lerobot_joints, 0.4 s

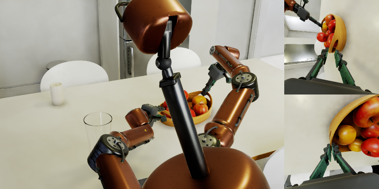R joints 104 130 -97 52 126 -74 -37, 331 -964 819, 43 -12 -89, 35 94 4, 5. L joints 133 -12 -95 60 69 0 126, 471 -624 831, -6 -94 -35, 19 33 -93, 26. Torso joints 94. Camera 4 773 1618, 34 -84 -43, -93 -37 0
{"right_j1.pos": 104.0, "right_j2.pos": 129.5, "right_j3.pos": -97.5, "right_j4.pos": 51.7, "right_j5.pos": 126.2, "right_j6.pos": -74.3, "right_j7.pos": -36.9, "right_grip.pos": 3, "left_j1.pos": 132.7, "left_j2.pos": -12.3, "left_j3.pos": -95.2, "left_j4.pos": 60.1, "left_j5.pos": 69.3, "left_j6.pos": -0.1, "left_j7.pos": 125.7, "left_grip.pos": 19, "t1.pos": 94.4}

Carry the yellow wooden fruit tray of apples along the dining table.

{"right_j1.pos": 101.8, "right_j2.pos": 132.7, "right_j3.pos": -95.4, "right_j4.pos": 59.5, "right_j5.pos": 125.5, "right_j6.pos": -72.0, "right_j7.pos": -32.5, "right_grip.pos": 0, "left_j1.pos": 132.6, "left_j2.pos": -12.2, "left_j3.pos": -95.1, "left_j4.pos": 60.1, "left_j5.pos": 69.3, "left_j6.pos": -0.2, "left_j7.pos": 125.7, "left_grip.pos": 19, "t1.pos": 94.4}
